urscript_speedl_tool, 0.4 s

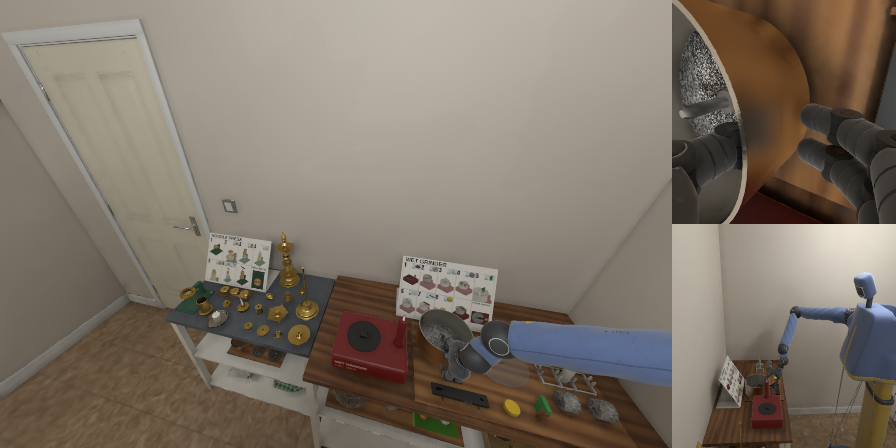R 417 868 478, 12 88 46, -20 47 -86, 23, tips 0 -24 176, 15 22 178, -15 22 178. Base. Camera 1760, 0 50 87, 100 1 0

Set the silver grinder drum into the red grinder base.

speedl(in_tool([-0.002, 0.024, 0.044, 0.00, 0.00, 0.00]), a=5)
rq_move(216)
set_thumb([0.000, 0.000, 0.000])
set_index([0.000, 0.000, 0.000])
set_middle([0.000, 0.000, 0.000])
set_base([0.000, 0.000, 0.000])
